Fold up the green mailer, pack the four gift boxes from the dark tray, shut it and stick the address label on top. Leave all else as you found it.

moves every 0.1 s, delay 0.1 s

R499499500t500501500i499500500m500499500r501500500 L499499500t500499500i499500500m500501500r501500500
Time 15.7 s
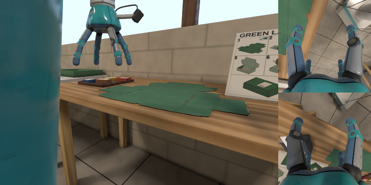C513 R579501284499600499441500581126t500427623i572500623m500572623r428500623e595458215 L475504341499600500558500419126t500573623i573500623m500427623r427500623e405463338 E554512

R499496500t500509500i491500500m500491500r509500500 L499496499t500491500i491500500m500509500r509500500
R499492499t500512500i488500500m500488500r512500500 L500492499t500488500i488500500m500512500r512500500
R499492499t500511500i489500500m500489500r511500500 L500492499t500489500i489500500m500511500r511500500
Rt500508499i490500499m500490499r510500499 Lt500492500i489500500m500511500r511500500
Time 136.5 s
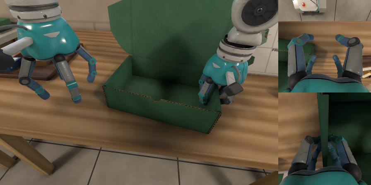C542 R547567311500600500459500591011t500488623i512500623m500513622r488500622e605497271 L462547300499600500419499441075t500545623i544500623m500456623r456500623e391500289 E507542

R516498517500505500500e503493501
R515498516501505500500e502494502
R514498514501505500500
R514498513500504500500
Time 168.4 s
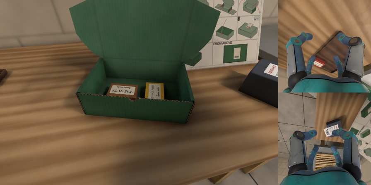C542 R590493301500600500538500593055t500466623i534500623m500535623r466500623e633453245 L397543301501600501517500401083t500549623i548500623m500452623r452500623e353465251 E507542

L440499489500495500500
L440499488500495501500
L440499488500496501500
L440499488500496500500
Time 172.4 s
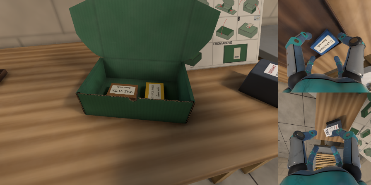C542 R590493301500600500538500593055t500466623i534500623m500535623r466500623e633453245 L340564288500600499531499405087t500550623i550500623m500450623r450500623e351458239 E507542

L500514500
L499513499
L500507499
L500501500
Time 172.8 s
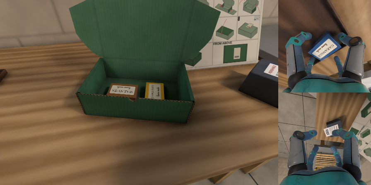C542 R590493301500600500538500593055t500466623i534500623m500535623r466500623e633453245 L340570288500600499531499405087t500550623i550500623m500450623r450500623e350462240 E507542

hold
hold
L500499500501500500500t500494500i496500500m500504500r504500500
Li490500500m500510500r511500500
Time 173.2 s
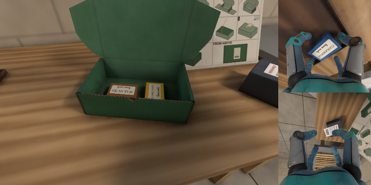C542 R590493301500600500538500593055t500466623i534500623m500535623r466500623e633453245 L340570288500600499531499405087t500550623i550500623m500450623r450500623e350463240 E507542

L500499499i494500500m500510500
Lt500496500i495500500m500505500r505500500
Lt500495500i496500500m500499500r503500500
Lt500499500
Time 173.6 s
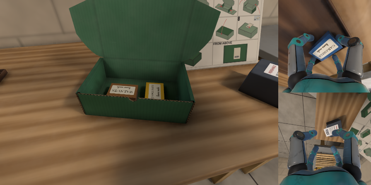C542 R590493301500600500538500593055t500466623i534500623m500535623r466500623e633453245 L340570288500600500531500405073t500544623i543500623m500458623r458500623e350463240 E507542

Lt500498500i495500499m500507499r506500499
Lt500495499i491500498m500515497r511500498
Lt500491499i488500498m500517497r515500497
Lt500490499m500514498r512500498
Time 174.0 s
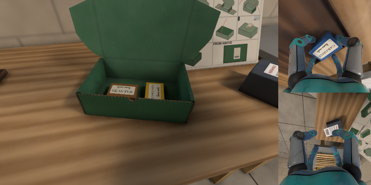C542 R590493301500600500538500593055t500466623i534500623m500535623r466500623e633453245 L340570288500600500531500405071t500544623i536500622m500459623r463500622e350463240 E507542

Lt500489498m500512498r507500499
L500497500t500491499i499500500r505501500
L500487500t500492499i501500500m501510499r503501500
L500477500t500494499i502501500m501508499r501501500
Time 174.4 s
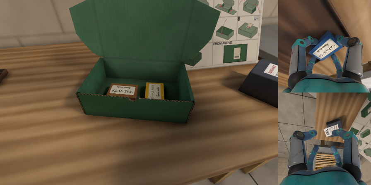C542 R590493301500600500538500593055t500466623i534500623m500535623r466500623e633453245 L340570288500600500531500405070t500543623i531500622m500460623r466500622e350463240 E507542

L501481499t500495500i504501501m501506500r500500499
L500492499t500497500i505500501m501504500r498500500
Li505500501r497500501
Lt500496499i502500500m501506499r499500500
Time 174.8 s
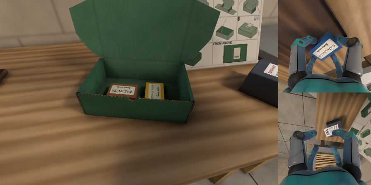C542 R590493301500600500538500593055t500466623i534500623m500535623r466500623e633453245 L340564288500600500531500405071t500543623i535500622m500458623r467500622e351458239 E507542

Lt500492499i495500499m501511498r504500499
Lt500490498i492500498m501514497r508500498
L500496500t500487498i489500498m501517497r510500498
L500482500t500487498m501517497
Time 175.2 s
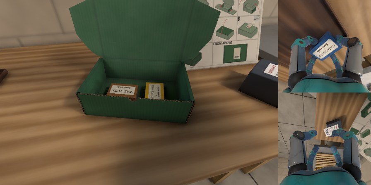C542 R590493301500600500538500593055t500466623i534500623m500535623r466500623e633453245 L340564288500600500531500405070t500543623i531500621m500459623r470500621e351458239 E507542

L502466500m501517497
L511456502501504500500i495500499m501517497
L523456505501509500500
L538464509500515500500
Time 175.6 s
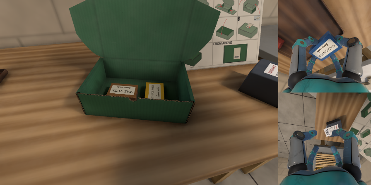C542 R590493301500600500538500593055t500466623i534500623m500535623r466500623e633453245 L343550289500600501527501404070t500542623i530500622m500459623r470500621e353448236 E507542

L550473513499520500500
L556479514499522500500
L558482514500523500500
L559484514500523499500
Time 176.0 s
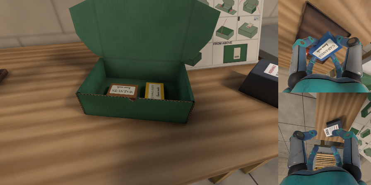C542 R590493301500600500538500593055t500466623i534500623m500535623r466500623e633453245 L365538294500600500497500400070t500542623i530500622m500459623r471500621e355442235 E507542

L559487515500523499500
L559490515499523500500e494535525
L560492515499523500500e498539534
L561494516500523499500i495501499m501517497r506501499
